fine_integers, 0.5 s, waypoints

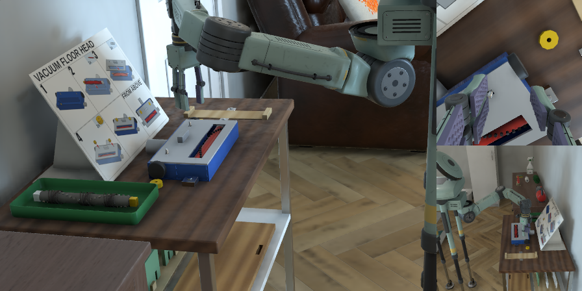R 706 -132 103, 0 0 -100, -56 -83 0, 46. Base. Camera 123 1524 696, 28 -88 -38, -96 -27 -8
70581,-13243,10294,-29997,9220,70,4554,0,0,0

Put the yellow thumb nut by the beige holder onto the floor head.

71459,-20935,8329,-31305,-2845,-9,4554,-2,-15,0
